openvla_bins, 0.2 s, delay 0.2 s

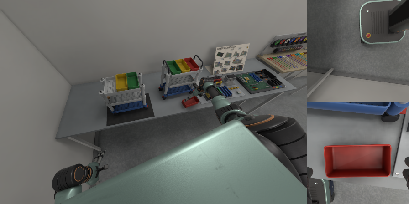R 357 -35 930, -7 43 90, 92 -33 23, 126, tips 0 -85 140, 12 84 140, -12 84 141. L -271 387 573, 14 49 86, 29 81 -51, 126, tips 0 102 126, 12 -102 129, -12 -101 130. Base. Head -23 55. Camera 828, 0 -57 -82

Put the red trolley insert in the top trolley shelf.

126 130 133 129 130 131 255 128 128 128 128 128 128 128 128 128 128 128 128 128 128 128 255 128 128 128 128 128 128 128 128 128 128 128 128 128 128
